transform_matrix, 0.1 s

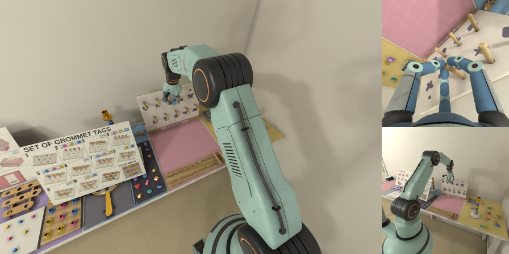R 669 -5 1072, 23 1 -97, 93 29 22, 8, tips 0 -9 144, 13 5 146, -13 5 145. Base. Head -25 47. Camera 42 176 1562, 62 -29 -73, -42 -91 0
matrix: -0.287 0.931 0.227 0.669 0.956 0.293 0.006 -0.005 -0.061 0.219 -0.974 1.072; gripper: 0.008; thumb: 0.000 -0.009 0.144; index: 0.013 0.005 0.146; middle: -0.013 0.005 0.145
base: 0.000 0.000 0.000
head: -0.436 0.821

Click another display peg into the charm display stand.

matrix: -0.287 0.930 0.229 0.673 0.956 0.293 0.005 -0.005 -0.062 0.220 -0.974 1.071; gripper: 0.000; thumb: 0.000 -0.007 0.143; index: 0.001 0.003 0.140; middle: -0.003 0.002 0.141
